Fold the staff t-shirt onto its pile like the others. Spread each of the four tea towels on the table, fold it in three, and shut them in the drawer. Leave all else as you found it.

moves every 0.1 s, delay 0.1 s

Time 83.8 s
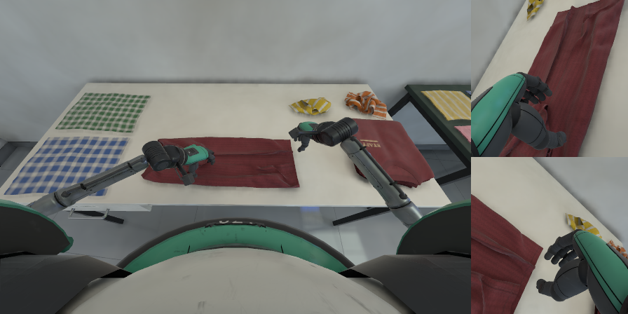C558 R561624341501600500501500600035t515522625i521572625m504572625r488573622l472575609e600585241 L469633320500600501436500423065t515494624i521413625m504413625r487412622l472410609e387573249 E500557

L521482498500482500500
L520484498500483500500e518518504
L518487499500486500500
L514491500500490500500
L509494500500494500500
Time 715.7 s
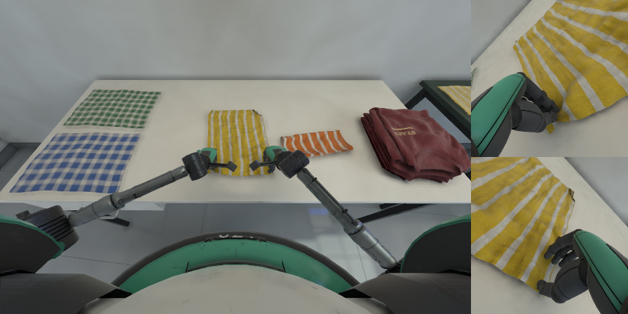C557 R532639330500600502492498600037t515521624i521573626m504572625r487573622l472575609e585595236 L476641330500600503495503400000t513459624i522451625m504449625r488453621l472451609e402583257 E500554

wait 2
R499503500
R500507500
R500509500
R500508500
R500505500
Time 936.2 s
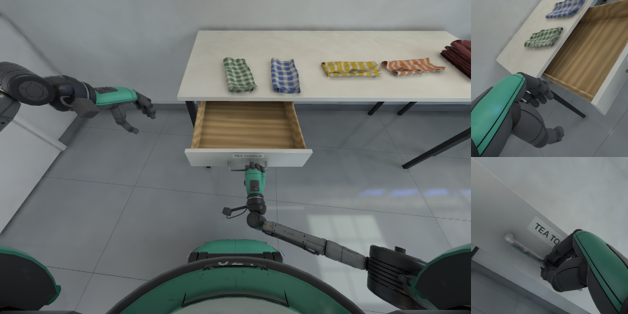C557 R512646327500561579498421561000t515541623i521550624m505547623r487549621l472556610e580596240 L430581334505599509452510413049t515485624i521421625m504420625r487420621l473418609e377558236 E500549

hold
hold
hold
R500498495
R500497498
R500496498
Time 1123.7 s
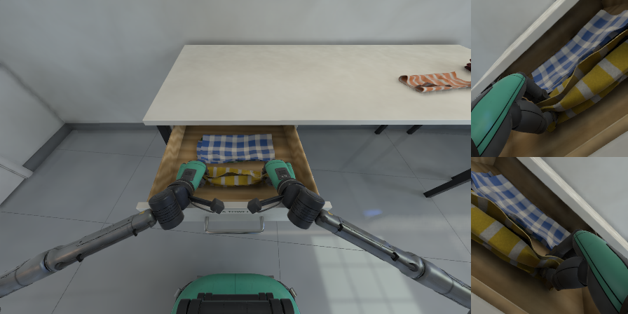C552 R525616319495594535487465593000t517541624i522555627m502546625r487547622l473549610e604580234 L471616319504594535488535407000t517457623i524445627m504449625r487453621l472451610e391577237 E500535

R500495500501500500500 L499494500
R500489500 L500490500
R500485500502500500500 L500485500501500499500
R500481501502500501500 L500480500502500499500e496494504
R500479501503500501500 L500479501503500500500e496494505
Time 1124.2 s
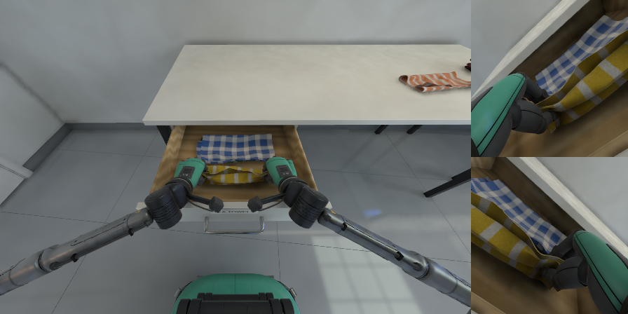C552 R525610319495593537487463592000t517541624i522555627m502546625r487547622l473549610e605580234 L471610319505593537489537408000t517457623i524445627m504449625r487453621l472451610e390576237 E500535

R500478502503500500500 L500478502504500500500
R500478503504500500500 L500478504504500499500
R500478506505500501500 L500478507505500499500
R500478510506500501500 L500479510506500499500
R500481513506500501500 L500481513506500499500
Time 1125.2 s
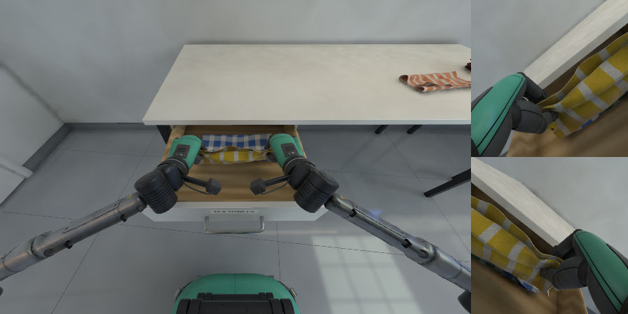C552 R525593330493584554488446583000t517541624i522555627m502546625r487547622l473549610e604579239 L471594330507584554490554416000t517457623i524445627m504449625r487453621l472451610e391575241 E500535

R500497521507500501500 L500497520507500499500e504501506
R500498522506500501500 L500498521507500499500
R500498521506500501500 L500498521506500499500
R500499519505500501500 L500499519505500499500
R500499514504500501500 L500499514504500500500
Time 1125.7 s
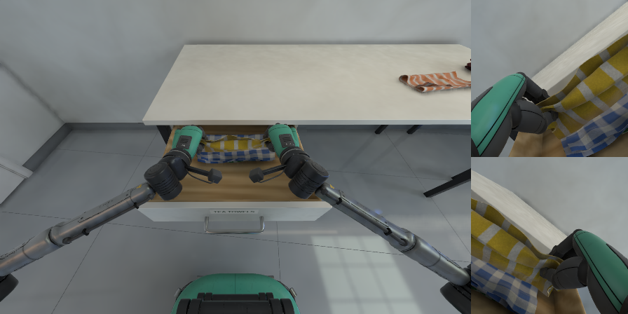C552 R525592341491578562489438577000t517541624i522555627m502546625r487547622l473549610e601581242 L471593341508578562491563423000t517457623i524445627m504449625r487453621l472451610e394576244 E500535

R500499509 L499499508
L500499504
R500499501501500500500 L500500501501500499500
L500500500
hold
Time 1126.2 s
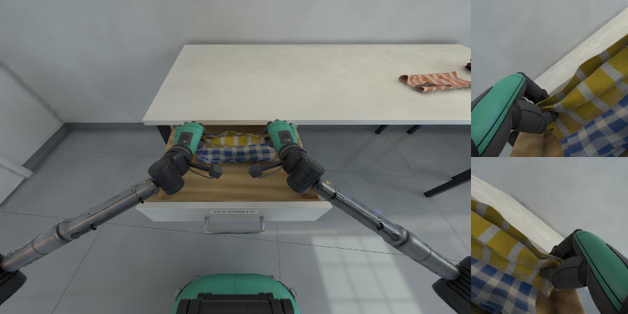C552 R525592344491576564489436576000t517541624i522555627m502546625r487547622l473549610e600582242 L471593343508576564491565424000t517457623i524445627m505449625r487453621l472451610e394577245 E500535

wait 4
R500501499 L500501499
R500503499 L500503499
R500506500 L500506500
R500509500 L500508500
R500511500 L500511499
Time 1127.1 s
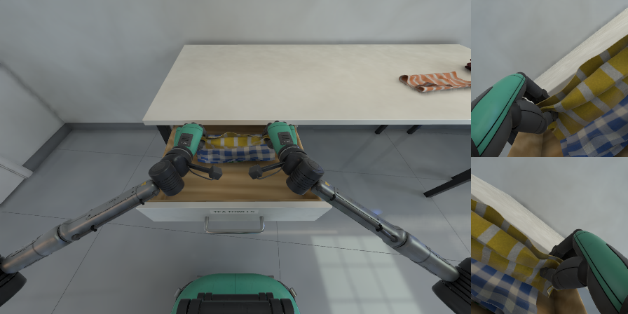C552 R525594344491576564489435576000t517541624i522555627m502546625r487547622l473549610e599582242 L471594343508576564491565424000t517457623i524445627m505449625r487453621l472451610e395577244 E500535

R500512499 L500512499
R500512499e500500498 L500512499
R501511499e501500498 L500511499499500500500
R501509497499500500500 L500510497
R500510494497500500500 L500510494498500500500
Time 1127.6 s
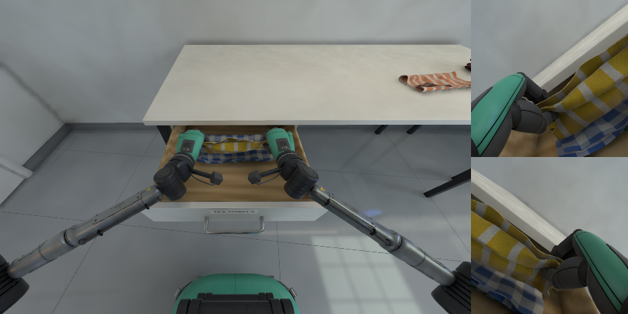C552 R525600343491576564489436576000t517541624i522555627m502546625r487547622l473549610e599583240 L471600343508577564491564424000t517457623i524445627m505449625r487453621l472451610e396579242 E500535

R500509492497500499500 L500509492497500501500
R500509491497500499500 L500509491496500501500
R500509491497500499500 L500508490496500500500
R500508491496500500500 L500508490497500500500
R500507491496500500500 L500508491497500501500e497497499
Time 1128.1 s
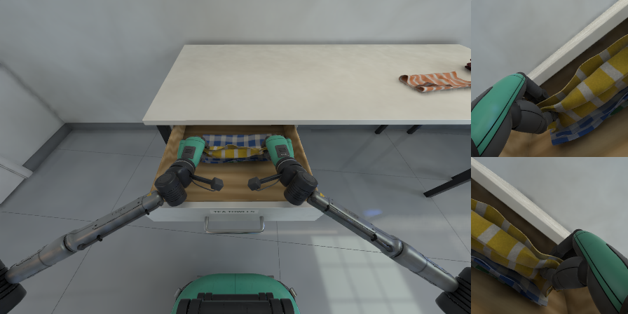C552 R525605339492580560489440579000t517541624i522555627m502546625r487547622l473549610e600583238 L471605338508580559491560420000t517457623i524445627m505449625r487453621l472451610e395580240 E500535

R500507490496500500500 L500508491496500501500
R500507490496500499500 L500506491496500501500
R500508490496500499500 L500507490495500500500
R500507490495500499500 L500507490495500500500
R500506490494500499500 L500506490495500501500
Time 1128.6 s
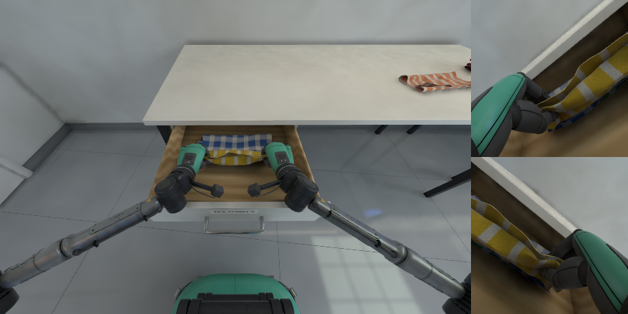C552 R525609334492584554488446583000t517541624i522555627m502546625r487547622l473549610e601583236 L471609334507584554490554416000t517457623i524445627m505449625r487453621l472451610e394579239 E500535

R500505491495500499500 L500505490495500501500
R500504492496500500500 L500504492495500501500
R500503494497500500500 L500503494
R501501496498500500500 L500501496498500500500
hold
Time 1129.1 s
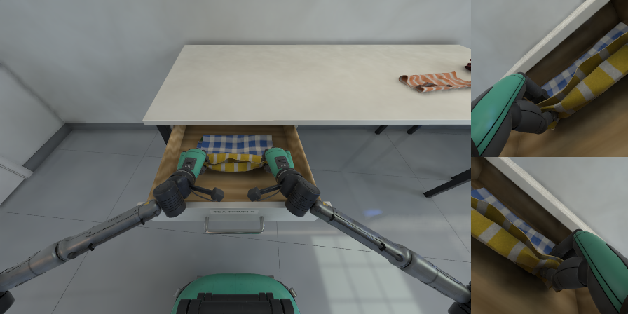C552 R525612330493588548488452587000t517541624i522555627m502546625r487547622l473549610e602582236 L471612330506588548489548413000t517457623i524445627m505449625r487453621l472451610e393578239 E500535

hold
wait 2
R500500499499500500500 L500500499
R500500498 L500500498499500500500
R500501496498500499500 L500501495498500500500
R500502493498500499500 L500502493497500500500
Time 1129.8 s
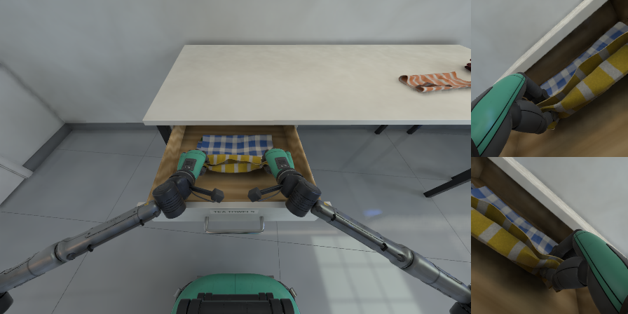C552 R525612329493589546488453588000t517541624i522555627m502546625r487547622l473549610e602582236 L471612329506588546490547412000t517457623i524445627m504449625r487453621l472451610e393578239 E500535

R500502491497500499500 L500502491497500500500
R500502490496500500500 L500502491496500501500
R500502490496500500500 L500502490496500501500
R501502490496500499500 L500502490496500501500
R500502489495500499500e504496502 L500502489495501500500
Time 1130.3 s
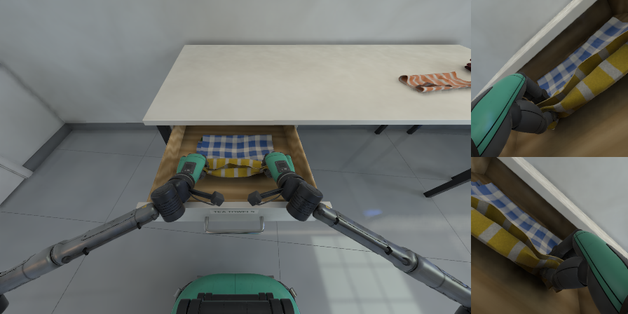C552 R525613324494591541487459590000t517541624i522555627m502546625r487547622l473549610e603581234 L471614324505591541489541409000t517457623i524445627m504449625r487453621l472451610e392578238 E500535

R500501489494500499500 L500501490494500501500
R500501490494500499500 L500501490494500501500
R500501490494500499500 L500501490494500501500
R500501491495500499500 L500501491495500500500
R501501492495500499500 L500500492496500500500
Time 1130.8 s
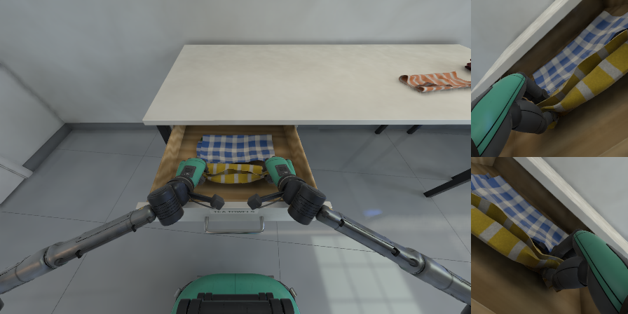C552 R525614319496595531486468594000t517541624i522555627m502546625r487547622l473549610e604580235 L471615318504595531488532406000t517457623i524445627m504449625r487453621l472451610e391577238 E500535

R500500495 L500500494496500500500
R500499497498500500500
L500499499
hold
hold
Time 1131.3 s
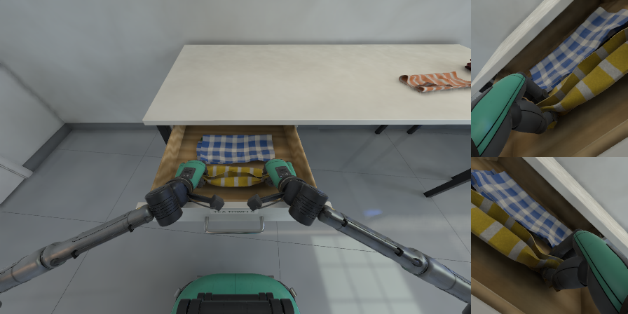C552 R525614317496596528486472595000t517541624i522555627m502546625r487547622l473549610e604580235 L471615316504596527489528405000t517457623i524445627m505449625r487453621l472451610e391577238 E500535

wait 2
Rt502532483i497476490m502493495r500502500l499501500 Lt502472485i495523490m500509495r500499501l500499500
Rt500515492i498491496m501503498r499511501l498508501 Lt500488494i497509496m500498498r500491501l499494501
Rt498490499i499510499m501522502r499521501l498522501 Lt499513501i499490499m500486500r499482501l498478501
Rt498477500i500518499m501527501r498524500l499523500 Lt498525502i498481499m500475501r500474500l500475500
Rt498473501i500518499m501520500r501514499l501516499 Lt499528502i498480498m500478500l501483499
Rt499483501i500513499m501512499r501509499l501508499 Lt499517501m500488500l501493499
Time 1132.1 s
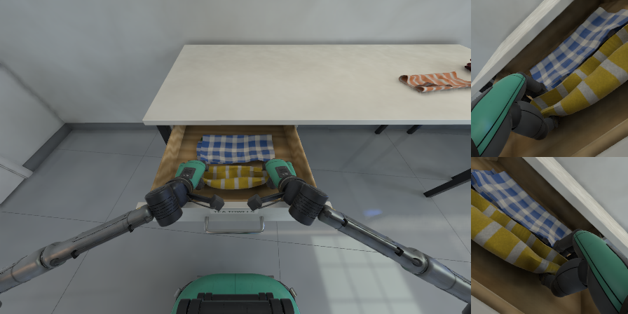C552 R525614317496596527486472595025t515528624i521567626m503569626r486569623l471570610e604580235 L471615316504596527489528405025t515472624i522432626m504431626r487431622l471429610e391577238 E500535

Rt500494500i500505499m501504499r501505499l501506499 Lt500505500i499496499r501496499l501495499
Rt501500500 Lm500501500
Rt500501500
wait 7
R500500499499500500500 L500500499499500501500
R500500498498500500500 L500500498498500501500e499497504
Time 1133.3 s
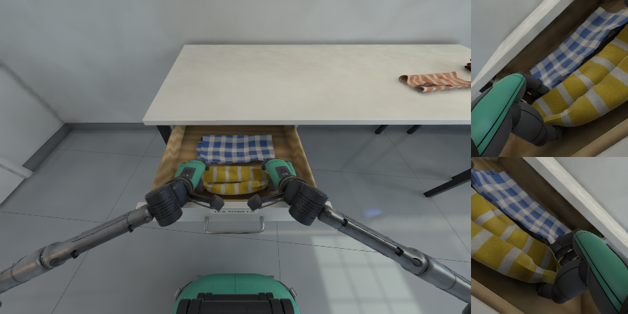C552 R525614317496596527486472595042t515518624i521576625m504575625r487576621l472578609e604580235 L471615316504596527489528405042t515482624i521425625m504425625r488424621l473422609e391577238 E500535

R500499498496500499500 L500499497496500500500
R500499496494500499500 L500499497495500500500
R500500495493500499500 L500500496493500501500
R500500495492500499500 L500499495492500501500
R500499495492501499500 L500499494491500501500
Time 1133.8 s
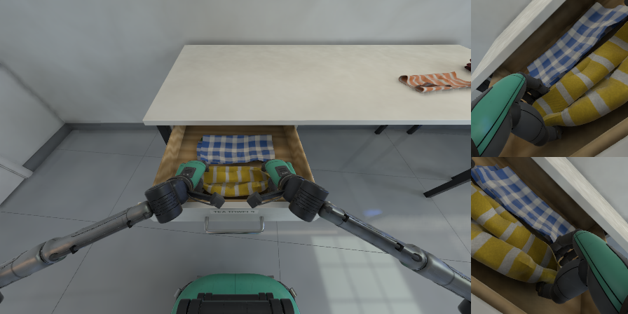C552 R525615314497598519486481597042t515518624i521576625m504575625r487576621l472578609e604580238 L471615314502598519488519403042t515482624i521425625m504425625r488424621l473422609e391576241 E500535

R500499494491500498500 L501499494491500501500
R500499494491500498500 L500499494491500501500
R500498494491500499500 L500498494492500501500
R500499494492500499500 L500498494492500501500
R500498494492500499500 L501498494492500501500
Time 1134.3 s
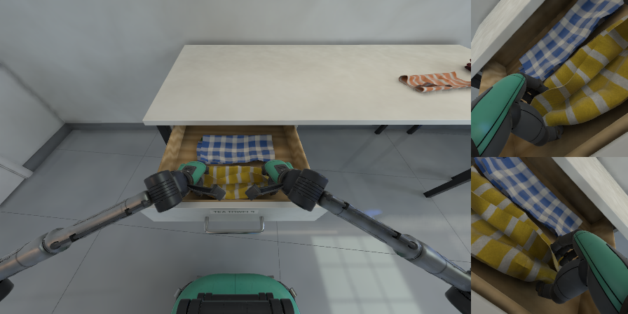C552 R525614311499600503486497599042t515518624i521576625m504575625r487576621l472578609e602580241 L471615311501600504488504401042t515482624i521425625m504425625r488424621l473422609e393576244 E500535

R500499495491500499500 L500499495491500502500
R500499495491500499500 L500499495491500502500
R500499495492500498500 L500499495491500501500
R500498495492500498500 L501499494491500501500
R500498495491500499500 L500498495492500501500
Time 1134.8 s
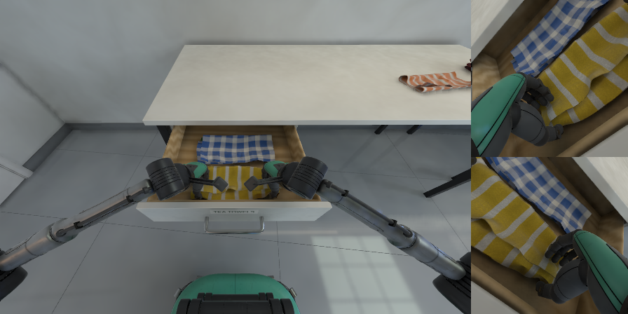C552 R525614308502599489486511598042t515518624i521576625m504575625r487576621l472578609e599581245 L472614307499599488488488401042t515482624i521425625m504425625r488424621l473422609e395576247 E500535

R500498495491500499500 L500498496492500501500
R500499495492500499500 L500498496492500501500
R500499496494500499500 L501498496493501501500
R500498498496500499500 L500499497495500501500
R500499499497500499500 L500500498497500500500
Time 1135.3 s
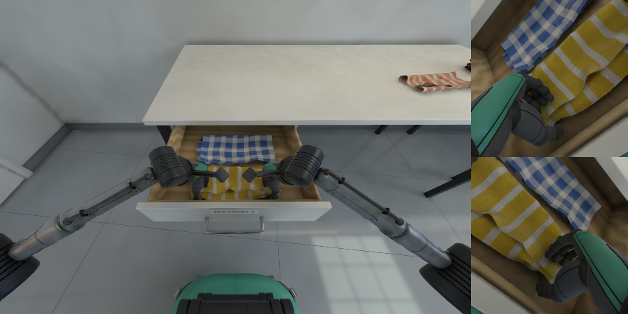C552 R525613305503597476486525596042t515518624i521576625m504575625r487576621l472578609e597581248 L472613305497597475488475404042t515482624i521425625m504425625r488424621l473422609e397577250 E500535

hold
hold
hold
R500498499 L500498499
R500496498 L500496499
R500493498499500500500 L500493498499500500500
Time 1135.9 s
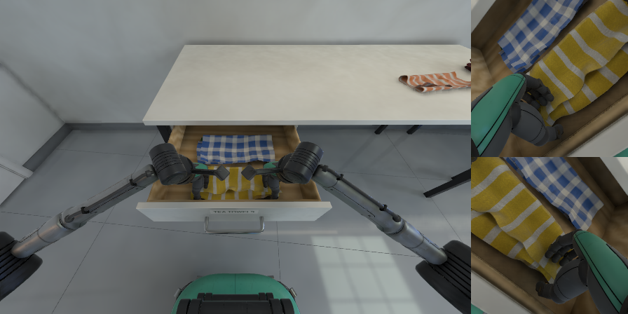C552 R525613305504596474486527595042t515518624i521576625m504575625r487576621l472578609e596581249 L472613304497596474488473404042t515482624i521425625m504425625r488424621l473422609e397577250 E500535

R500490498 L500490498
R500488499e501496506 L500488499
R500487499 L500487500
R500487500 L500486500
R500486500 L500486500
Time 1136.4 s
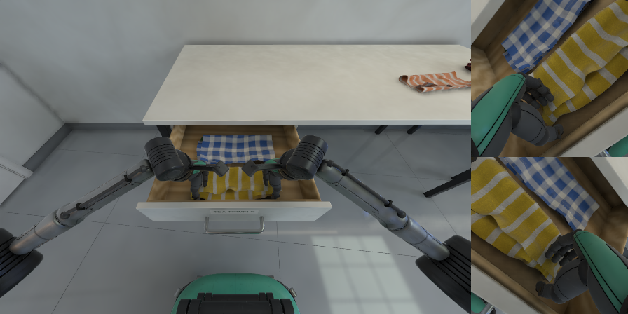C552 R525607304504596473487528595042t515518624i521576625m504575625r487576621l472578609e596580251 L472608304497596473488473405042t515482624i521425625m504425625r488424621l473422609e398576252 E500535

R500487501501500500500 L500487500
R500488500 L500489501501500500500e499495506
R500491501 L500491501
R500494501 L500494501
hold
